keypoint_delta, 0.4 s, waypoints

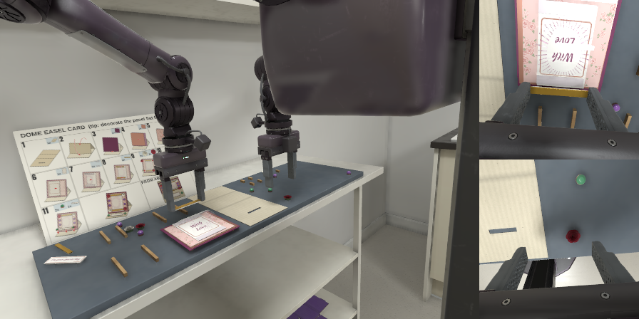R 89 239 723, 0 100 0, 76 0 65, 78. L -145 242 627, 0 100 0, -76 0 -65, 69. Base. Camera 1221, -2 24 97, 100 8 0

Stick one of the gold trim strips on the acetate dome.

R500500500 L498501500503499502496499497 B500500500
